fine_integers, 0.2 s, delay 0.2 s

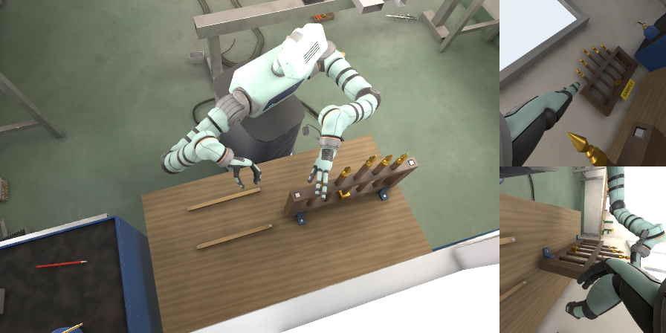R 408 -377 253, 69 -18 -70, 26 97 0, 34, tips 13 16 105, 18 62 105, 4 62 105. L 557 -216 317, 33 -34 -88, -61 64 -48, 24, tips 47 -87 62, 22 -120 82, 3 -128 85. Base. Camera 710 -614 1224, -33 26 -91, 60 80 1
40758,-37749,25271,3074,23362,-1291,3371,1253,1588,10477,1827,6218,10542,373,6220,10486,55667,-21556,31657,-10708,26728,-6779,2407,4673,-8744,6225,2200,-11982,8179,314,-12840,8541,0,0,0

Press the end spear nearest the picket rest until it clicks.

40772,-37688,25269,3072,23363,-1304,3369,1236,1558,10466,1874,6283,10542,375,6263,10498,46703,-18264,32234,-10711,26762,-6733,2411,4749,-8693,6233,2195,-11995,8165,318,-12805,8618,5,-9,0
